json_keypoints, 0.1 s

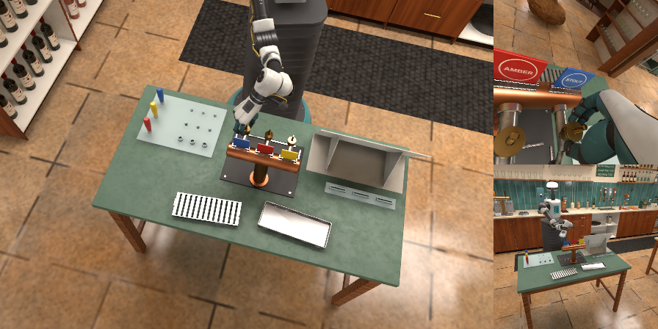R 619 -251 229, 0 0 -100, 58 -81 0, 24, tips 14 27 124, 24 66 125, 6 66 125, -10 41 58, -22 41 53. Base. Camera 1432 -407 1552, -45 10 -89, 10 99 6
{"arm": {"points": [618.3, -251.4, 348.6, 606.0, -232.8, 228.7, 631.6, -268.7, 228.6], "thumb": [14.1, 27.1, 124.1], "index": [24.0, 66.2, 124.9], "middle": [6.3, 66.2, 124.8], "ring": [-10.0, 40.6, 57.6], "little": [-21.7, 40.5, 52.7]}, "base": [0.0, 0.0, 0.000]}

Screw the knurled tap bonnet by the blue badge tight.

{"arm": {"points": [619.3, -251.4, 348.6, 615.1, -236.8, 228.7, 622.5, -265.2, 228.6], "thumb": [17.3, 43.2, 120.1], "index": [22.8, 59.5, 123.2], "middle": [6.1, 58.4, 122.1], "ring": [-10.1, 40.9, 57.1], "little": [-21.7, 41.4, 50.9]}}
